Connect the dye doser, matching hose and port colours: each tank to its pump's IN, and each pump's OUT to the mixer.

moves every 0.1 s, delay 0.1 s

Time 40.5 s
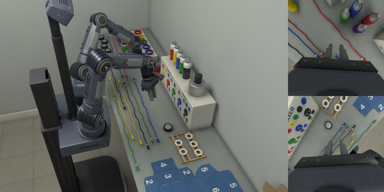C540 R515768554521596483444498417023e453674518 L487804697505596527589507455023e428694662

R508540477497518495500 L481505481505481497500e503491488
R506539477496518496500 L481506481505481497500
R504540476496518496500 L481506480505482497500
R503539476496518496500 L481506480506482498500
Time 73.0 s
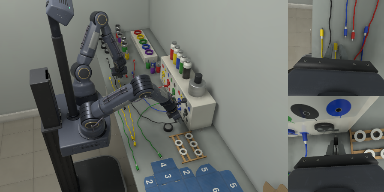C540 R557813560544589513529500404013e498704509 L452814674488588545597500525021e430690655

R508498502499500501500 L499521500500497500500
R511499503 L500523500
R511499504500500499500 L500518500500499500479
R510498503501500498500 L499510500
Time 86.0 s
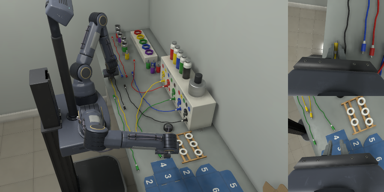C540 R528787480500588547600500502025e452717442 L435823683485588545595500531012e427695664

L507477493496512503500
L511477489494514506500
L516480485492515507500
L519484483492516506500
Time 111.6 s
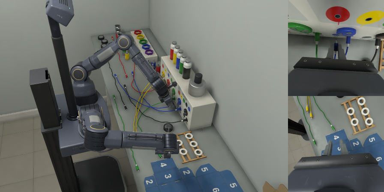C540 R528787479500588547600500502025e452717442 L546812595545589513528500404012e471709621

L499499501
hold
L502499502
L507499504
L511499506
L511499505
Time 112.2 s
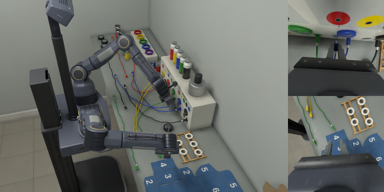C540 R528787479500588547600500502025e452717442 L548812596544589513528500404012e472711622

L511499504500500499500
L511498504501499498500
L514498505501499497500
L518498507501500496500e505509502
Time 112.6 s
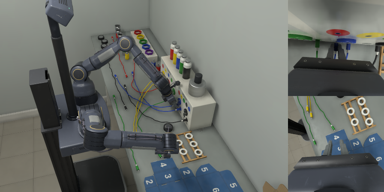C540 R527787479500588547600499502025e452717442 L551812597544589514529500404012e473712622

L520498507
hold
L513498505
L501498502500500498500
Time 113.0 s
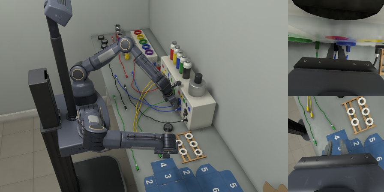C540 R527787479500588547600499502025e452717442 L553812598543589514529501404012e474714623

L495498500499500499500
L495498500
L495498500500500500500
hold
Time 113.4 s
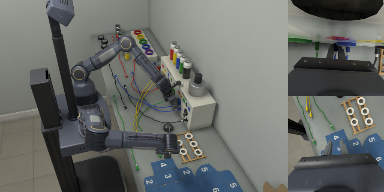C540 R528787480499588547600500502025e452717442 L553812598544589513529500404012e473713623

hold
L495498500500500500512
hold
hold
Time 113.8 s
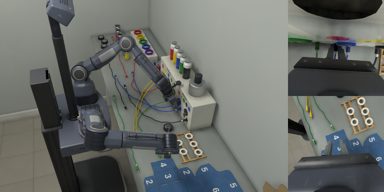C540 R528787479500588547600500502025e452717442 L553812598545588513529500404012e473713623

hold
hold
L499499500
L497496499
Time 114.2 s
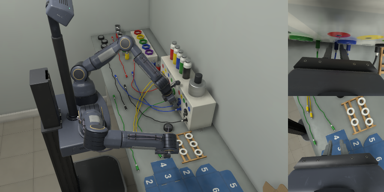C540 R527787479500588547600500502025e452717442 L551812598545589513529500404024e473712623

L489487497500501500500
L483479495500505500500
L482478495500511500500
L482481496500516501500
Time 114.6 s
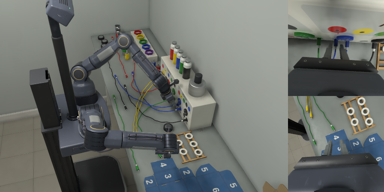C540 R528787479500588547600500502025e452717442 L548808596545589512526500403024e470708624

L479487497500517503500
L474491498500518504500
L471496500499518504500
L468499502498517504500
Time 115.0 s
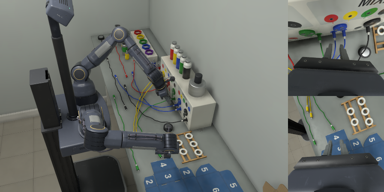C540 R528787480500588547600500502025e452717442 L538801594543590500498501400024e462702635

L466500503498517504500
L465501503497518504500
L464503504497518503500e484504532
L464504504496518502500
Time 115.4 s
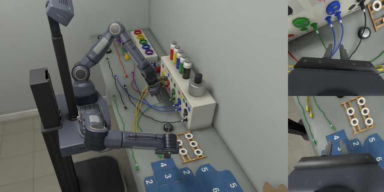C540 R528787479500588547600500502025e452717442 L526802595537592488476497403024e456700643

L464504504496517502500
L463504504495517501500
L464504504495518500500
L464504504495518499500
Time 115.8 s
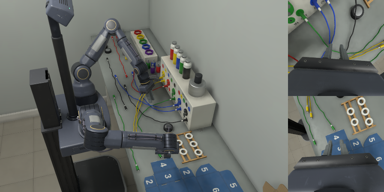C540 R528787479500588547600500502025e452717442 L508804597529591472449490415024e446703659

L463505504495517499500
L463505505495517498500
L464505505495518497500
L465506504496518497500
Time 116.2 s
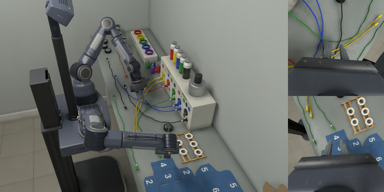C540 R528787479500588547600500502025e452717442 L495805598523589460431486429024e439707669

L465506504496517496500e477523527
L466506505497517495500
L467507505498516493500
L470508505499516492500
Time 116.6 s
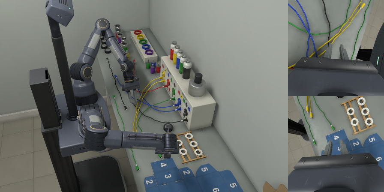C540 R528787480500588547600500502025e452717442 L481808600517585450414488450024e429716680

L474508504500514492500
L480508503501512493500
L488509502501509495500
L493508501500506498500
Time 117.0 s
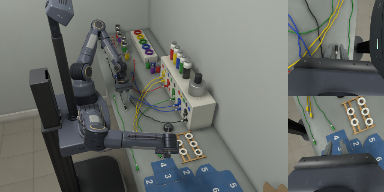C540 R527787480500588547600500502025e452717442 L470812601516583447405498469024e421720685

hold
L498501501500501500500
hold
hold
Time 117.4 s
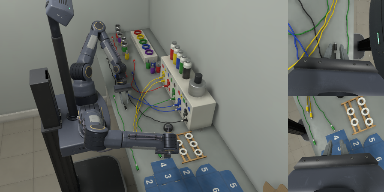C540 R528787480500588547600500502025e452717442 L468814601514583446403500475024e420723686

L500505501500496500500
L501511501500493500500
L500515500500494500500
L499516500
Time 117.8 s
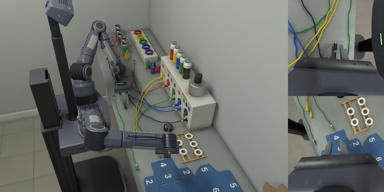C540 R528787480500588547600500502025e452717442 L469817602518583447405500469024e424721684

L499515500500498500500e513505498
L499512501
L499507501
hold
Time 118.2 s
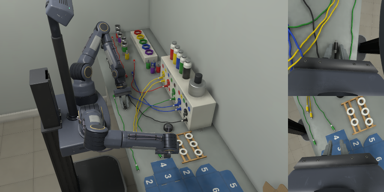C540 R528787480500588547600500502025e452717442 L469823602519583447406500466024e428723684

L499500500500500500476
hold
hold
hold
hold
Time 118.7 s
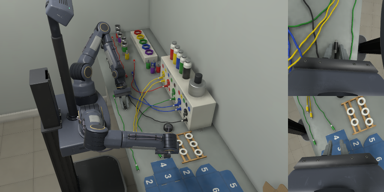C540 R528787480500588547600500502025e452717442 L469823602519583447406500466014e428723684

hold
hold
hold
L501488498500496500500
L503475496500492501500
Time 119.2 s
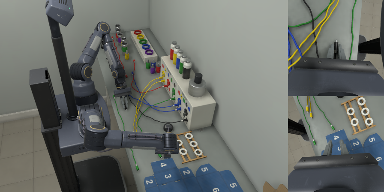C540 R528787480500588547600500502025e452717442 L469821601520583448407500464012e428721683

L505466492500488504500
L507464488499486508500
L508468484498486511500
L509474481499486512500
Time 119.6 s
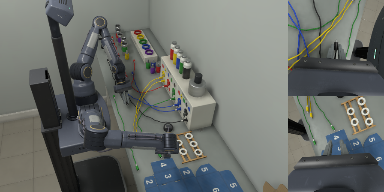C540 R527787479500588547600500502025e452717442 L472809598521584451414492449012e426710678

L512478477503485511500
L515481472506485508500e527472461
L518486468508485505500e531475455
L521490465509484503500e534478447
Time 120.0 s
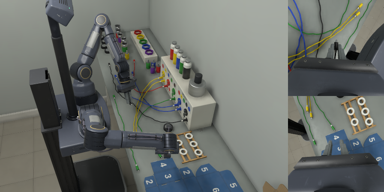C540 R528787480500588547600500502025e452717442 L478800587519590460429484431012e433700666

L524494463510484501500e535482441
L525498462510484499500e534489440
L529500463509483497500e532495440
L532502466507483495500e528501444
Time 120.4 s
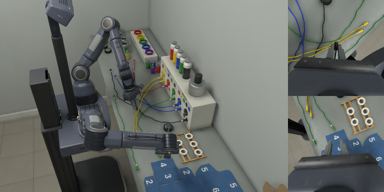C540 R528787479500588547600500502025e452717442 L489798571525594479448495415012e448693642

L535504473505483494500e523505451
L537505479504482493500e520509458
L541506487502482493500
L543508494501482493500
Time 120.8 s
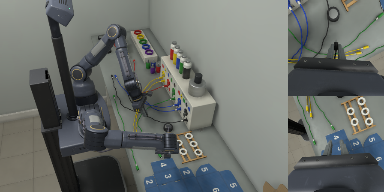C540 R528787479500588547600500502025e452717442 L505801560536593494472505404012e459695621

L546510502500482493500
L548512507499482493500
L549512512497483492500
L547511515496484491500
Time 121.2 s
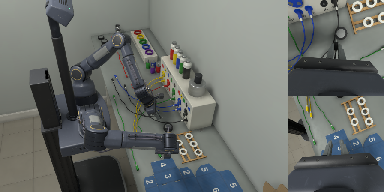C540 R528787479500588547600500502025e452717442 L525805561545589505498507400012e466701610

L547512517496484491500e516522491
L546512517497484492500e517525492
L540510515498486494500e515525494
L530507512499490497500e512521496
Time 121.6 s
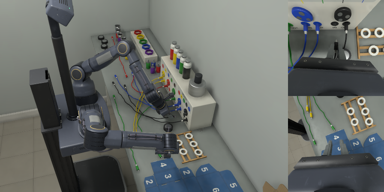C540 R528787479500588547600500502025e452717442 L545811568554583513522501402012e473710606

L520504509499495499500e508515499
L513501506
L506500504
L501500502500500500500
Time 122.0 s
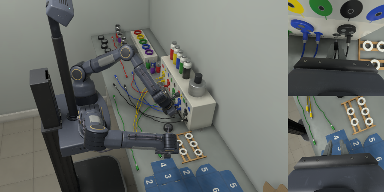C540 R528787480500588547600500502025e452717442 L554812571554583516528500404012e476717605

hold
L498499500
L499499501
L503498502500499500500
L508498503
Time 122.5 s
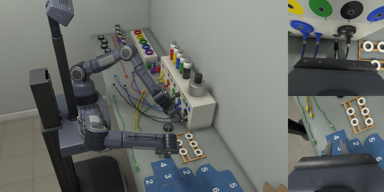C540 R528787479500588547600500502025e452717442 L554812571554583516529500404012e476717605

L510499504
L511499504
L510499504500500499500
L512499505500500497500
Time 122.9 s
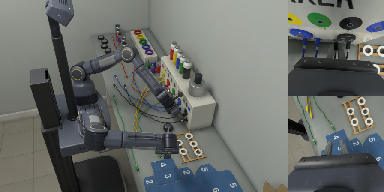C540 R527787479500588547600500502025e452717442 L558812572553583517530500404012e478720605

L516499506
L519499507501501496500
hold
L514499505
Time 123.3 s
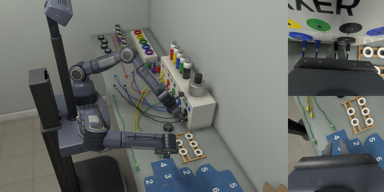C540 R527787479500588547600499502025e452717442 L560812572553583517529501404012e478722605

L505499503500500498500
L497499500499500500500
L495499500
hold
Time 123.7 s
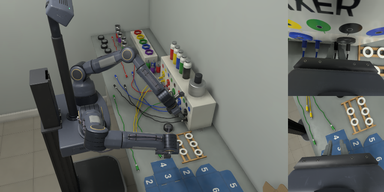C540 R528787479500588547600500502025e452717442 L560812572553583517529500404012e478721605

hold
hold
L496499500500500500512
hold
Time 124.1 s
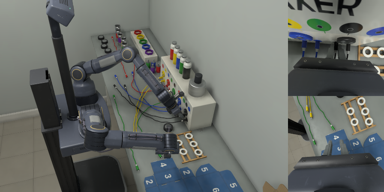C540 R528787479500588547600500502025e452717442 L560812572554583516529500404012e478720605

hold
hold
R498499503 L497497500
R493501512500499500500 L491489498
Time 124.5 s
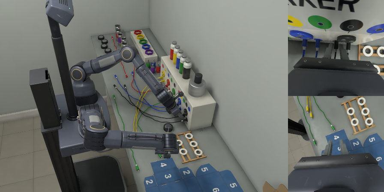C540 R527787480500588547600500502025e452717442 L559812572553583516529500404024e478720605

R487502524e497498500 L483480497500500501500
R480503536500498500500 L473474502501503503500
R475505544500498500500 L466475512502506505500e485473523
R473506547500498500500 L464484527502510508500
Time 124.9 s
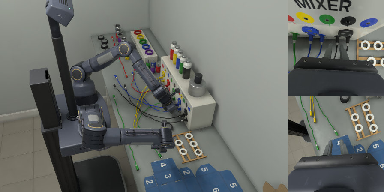C540 R520789494498588547600500504025e450713443 L548803573551585515525503403024e472709610

R473506548500498500497 L464494538501513509500
R474506549500497500500 L465500544500516509500
R473506549 L466502544499516509500
R472506549501498501500 L466502545497517508500
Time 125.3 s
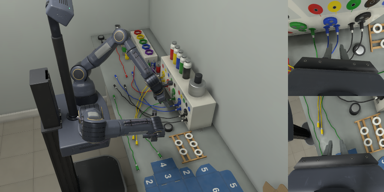C540 R510792512497589546600500507022e450709446 L535801588543590507506505400024e466703625

R473505547501498501500 L467502544495517505500e472497556
R473506548500497501500 L468502545495517503500e468501557
R473506549500497502500 L468503545494517502500
R473506549500498502500e532496519 L468503545494517501500
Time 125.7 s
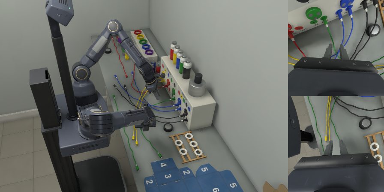C540 R499795532493588546599502511022e457705452 L522802607537593491480498402024e453701648

R473506548500498501500e534496524 L469503543494517499500
R472507549499498502500e538494531 L469503545495518498500
R473506548499498502500e539494538 L470503545496518497500
R473506548499498502500 L469503545497518496500
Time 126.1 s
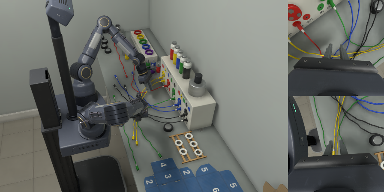C540 R488798553490589545599505513022e472703462 L509804625534591474457491410024e435706670

R472506548498497502500 L468503546497518495500
R473507547497497501500 L469504546499518495500
R473507548497498501500 L469504547500518495500e452531523
R473507548497498501500 L469505546501518496500e457529517
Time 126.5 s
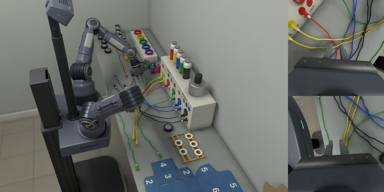C540 R475802576486590541598508517022e489699492 L494805647531587462432493427024e408720687

R473507548497498501500 L468505547502518496500e461526512
R473507547497497500500 L468505546503518497500
R473507547498497499500e502502566 L468505545503518498500
R474508547498498499500e497505563 L469506544503517498500
